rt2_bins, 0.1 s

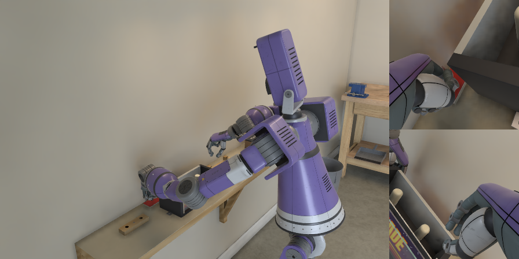R 425 -59 217, 24 1 -97, 89 39 22, 14, tips 15 32 124, 23 61 125, 6 61 125, -10 40 66. L 566 246 35, -9 5 -99, -81 57 10, 0, tips 32 -82 89, 21 -107 124, 6 -36 72, -10 -40 66. Base. Camera -498 1185 941, 60 -71 -36, -77 -64 -3

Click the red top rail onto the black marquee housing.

0 124 113 133 126 124 140 218 128 128 128 128 128 128 128 128 128 128 128 128 126 134 126 129 127 126 255 128 128 128 128 128 128 128 128 128 128 128 128 128 128 128
